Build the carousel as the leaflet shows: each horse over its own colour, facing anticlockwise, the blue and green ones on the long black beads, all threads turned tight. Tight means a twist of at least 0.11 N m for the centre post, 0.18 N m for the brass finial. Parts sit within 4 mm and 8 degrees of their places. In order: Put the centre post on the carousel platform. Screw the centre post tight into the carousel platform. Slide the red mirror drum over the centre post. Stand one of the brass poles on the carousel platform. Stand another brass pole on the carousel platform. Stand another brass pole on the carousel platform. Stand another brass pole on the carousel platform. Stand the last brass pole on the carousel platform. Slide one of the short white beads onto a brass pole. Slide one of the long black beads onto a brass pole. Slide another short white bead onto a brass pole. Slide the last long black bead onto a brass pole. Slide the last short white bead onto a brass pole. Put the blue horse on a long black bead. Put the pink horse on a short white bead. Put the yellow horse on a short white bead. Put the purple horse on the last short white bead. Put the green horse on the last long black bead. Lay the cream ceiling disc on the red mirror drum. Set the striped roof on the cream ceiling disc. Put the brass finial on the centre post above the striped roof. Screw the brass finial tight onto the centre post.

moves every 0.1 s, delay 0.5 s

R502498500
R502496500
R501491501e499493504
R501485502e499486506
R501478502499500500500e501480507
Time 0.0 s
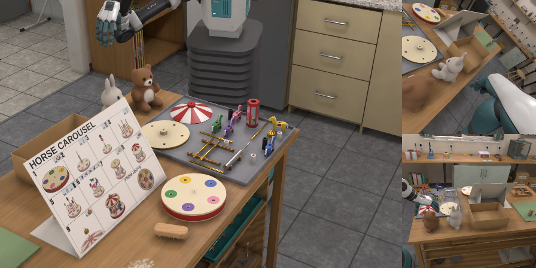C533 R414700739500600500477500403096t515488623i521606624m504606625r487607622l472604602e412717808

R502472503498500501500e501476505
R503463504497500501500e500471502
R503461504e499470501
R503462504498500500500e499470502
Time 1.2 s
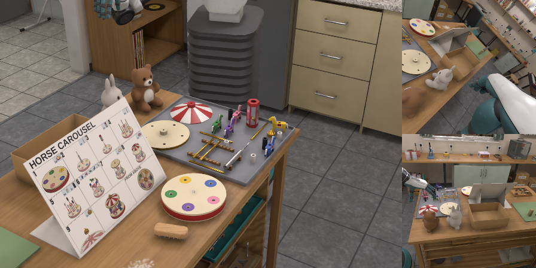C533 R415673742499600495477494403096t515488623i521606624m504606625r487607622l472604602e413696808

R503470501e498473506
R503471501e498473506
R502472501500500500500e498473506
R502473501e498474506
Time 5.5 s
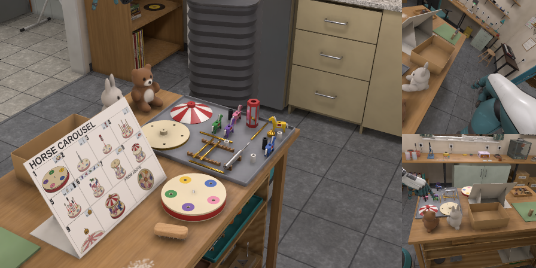C533 R407671746500600490437492423072t515488623i515605624m506543574r490540566l479539560e418681828

R498517513499507503500
R500512509499505502500
R501507506500503502500
hold
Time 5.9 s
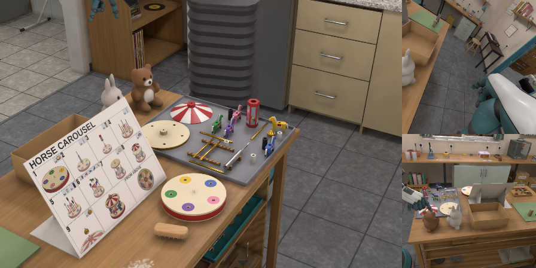C533 R404685752493599489424488437072t515488623i515605624m506543574r490540566l479539560e422687839

hold
hold
hold
hold
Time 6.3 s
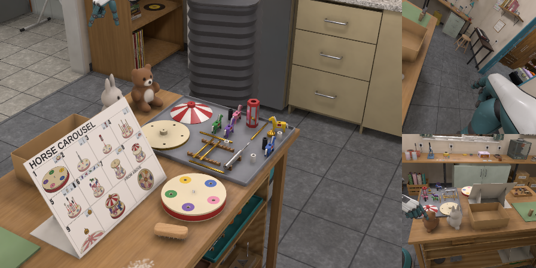C533 R402693758488598487418483445072t515488623i515605624m506543574r490540566l479539560e424688849

R502498498
R503498498
R503498498
hold
hold
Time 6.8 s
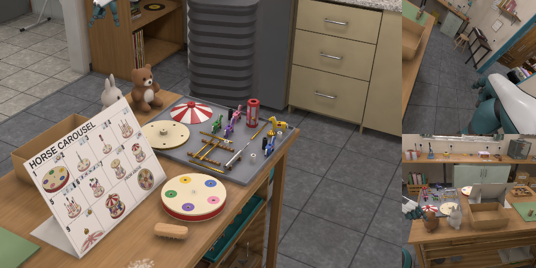C533 R402694759487598488418482446072t515488623i515605624m506543574r490540566l479539560e425689849

hold
hold
hold
hold
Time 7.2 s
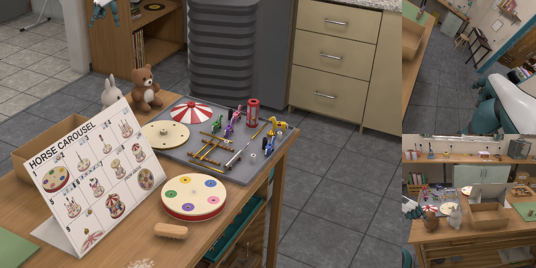C533 R402694758487598488418482446072t515488623i515605624m506543574r490540566l479539560e425690848

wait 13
B500502500
B501506498
B502512497
B504519496
B505525494
B506530493
B507535492
B508540490
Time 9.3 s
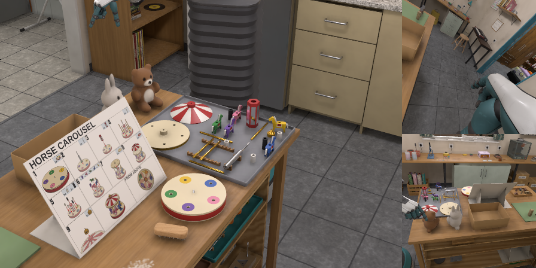C533 R403694759487598488418482446072t515488623i515605624m506543574r490540566l479539560e427690848

B509545489
B509550488
B510554487
B511558486
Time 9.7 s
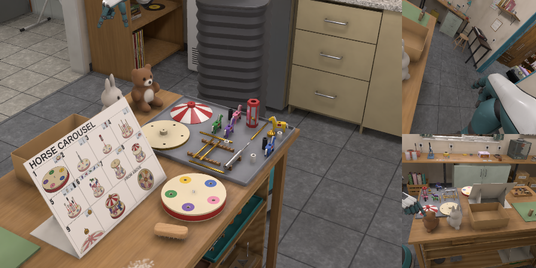C533 R413693756487598488417482448072t515488623i515605624m506543574r490540566l479539560e437690845

B513562485
B513564484
B513566484
B513569484
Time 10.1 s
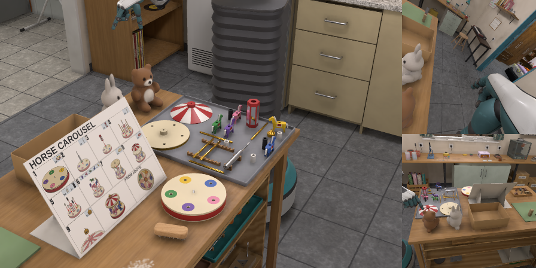C533 R431694751486598489415482451072t515488623i515605624m506543574r490540566l479539560e460690838

B514571483
B515571483
B515573482
B514573483
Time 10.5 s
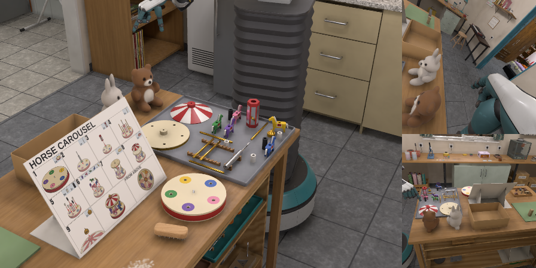C533 R450693744486598489413482454072t515488623i515605624m506543574r490540566l479539560e479690832

B514572483
B515572483
B515571482
B514569483
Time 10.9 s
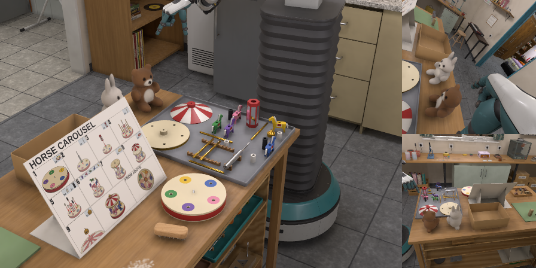C533 R474693735485598490411482459072t515488623i515605624m506543574r490540566l479539560e507690821

B513566484
B512564485
B512561485
B511557486
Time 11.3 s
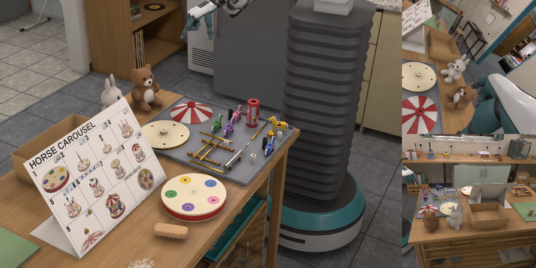C533 R498694724485598491408482464072t515488623i515605624m506543574r490540566l479539560e535689809

B510553487
R500499499 B510550488
B509545489
B508540491
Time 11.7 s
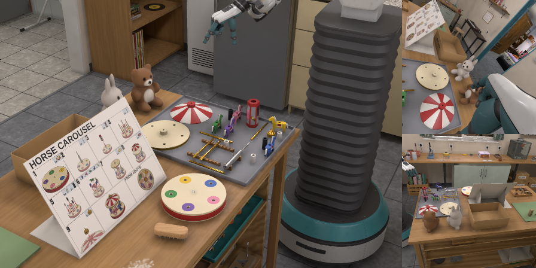C533 R519694713484598492407482468072t515488623i515605624m506543574r490540566l479539560e561689796

B506535492
B505529493
B505524494
B504519495
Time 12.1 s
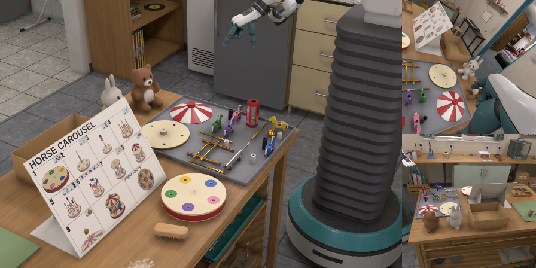C533 R535694703484598492406482472072t515488623i515605624m506543574r490540566l479539560e581689784

B502513497
B501506499
B502502500
B505501499
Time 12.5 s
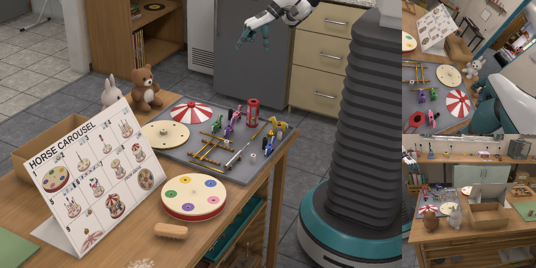C533 R546694697484598493405482474072t515488623i515605624m506543574r490540566l479539560e594689776

B509503498
B515506497
B521508496
B526510494
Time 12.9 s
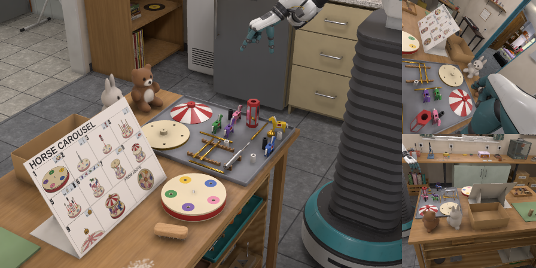C533 R549693694484598493405482475072t515488623i515605624m506543574r490540566l479539560e599689773

B530511494
B534513493
B538514492
B542515491
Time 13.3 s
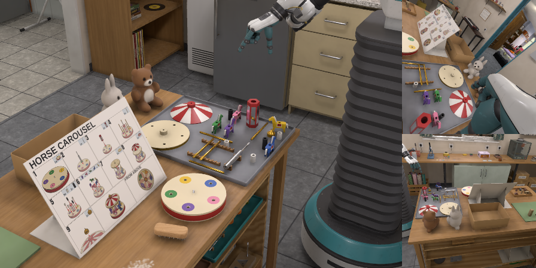C533 R547693692484598492405482475072t515488623i515605624m506543574r490540566l479539560e599690769

B544516491
B548517490
B550518490
B552519489
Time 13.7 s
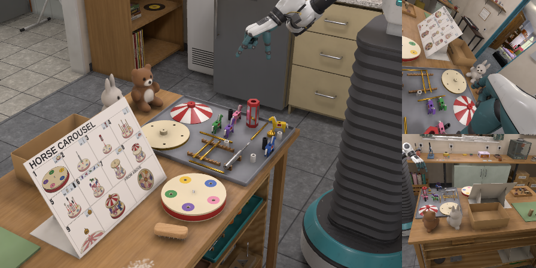C533 R544694680484598493404482477072t515488623i515605624m506543574r490540566l479539560e597690757

B552519489
B553519489
B554520489
B554520489
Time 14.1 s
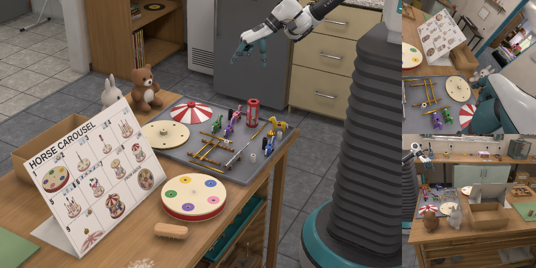C533 R538693664483598493404482480072t515488623i515605624m506543574r490540566l479539560e594690740

B553519489
B550518490
B548517490
B546517491
